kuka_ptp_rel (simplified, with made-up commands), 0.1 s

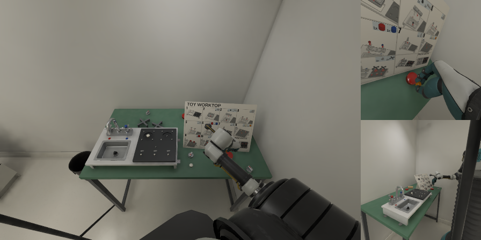R joints -11 33 107 -5 -95 92, 318 -484 908, 0 0 -100, 8 -100 0, 6, tips 14 36 125, 24 55 126, 6 58 125, -10 42 56, -22 42 51. Torso joints 463. Base. Head -30 44. Camera 61 -46 1569, 62 -36 -70, -50 -87 0

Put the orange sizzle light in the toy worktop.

PTP_REL {A1 1.06, A2 -2.87, A3 0.52, A4 -1.50, A5 3.16, A6 -7.38}
GRIP(0.0)
